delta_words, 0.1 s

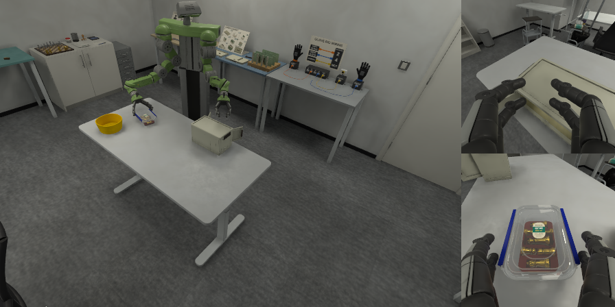R -661 1128 1840, 52 57 -64, -77 0 -64, 126, tips 18 -78 144, 18 78 145, -18 78 145, -18 -78 144. L 6 968 1593, 0 53 -85, -100 1 0, 40, tips 18 28 147, 18 -28 147, -18 -28 147, -18 28 147. Base. Camera 1202, 4 64 77, 100 -6 0

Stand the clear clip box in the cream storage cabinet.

R up 3t500500500i500500500m500499500r500500500 L left 6 up 2 near 3 cw 1 tipright 1 close 1t500500500i500500500m500500500r500500500 B500500500
